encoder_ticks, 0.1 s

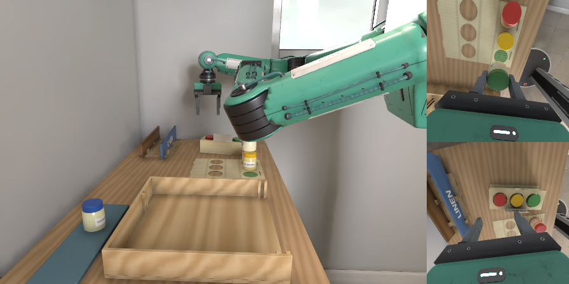R joints 69 38 -61 68 -112 98 100, 724 -353 174, -1 -1 -100, -97 -25 1, 73. L joints 66 1 -77 88 65 -101 6, 509 -125 141, -1 1 -100, -97 -24 1, 47. Torso joints 740. Base. Camera 353 816 390, 27 -92 -27, -96 -29 1
2834,2482,1354,2823,779,3167,3183,73,2797,2055,1174,3048,2789,896,2116,47,740,0,0,2048

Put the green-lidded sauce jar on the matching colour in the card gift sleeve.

2834,2481,1354,2823,779,3167,3185,73,2778,2036,1157,3026,2768,919,2116,38,740,0,0,2048
